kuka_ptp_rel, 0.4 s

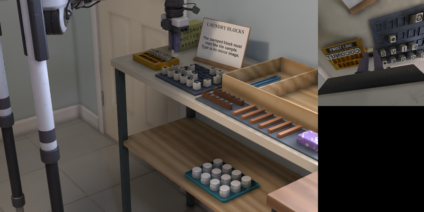R joints -49 89 85 110 89 95 124, 711 -50 82, 1 -1 -100, -8 -100 1, 15. Torso joints 643. Base. Camera -503 -1459 690, 57 71 -41, 77 -63 -2

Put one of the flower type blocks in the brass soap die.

PTP_REL {A1 -6.71, A2 -0.72, A3 0.86, A4 3.77, A5 0.66, A6 -0.56, A7 2.99}
GRIP(0.0)
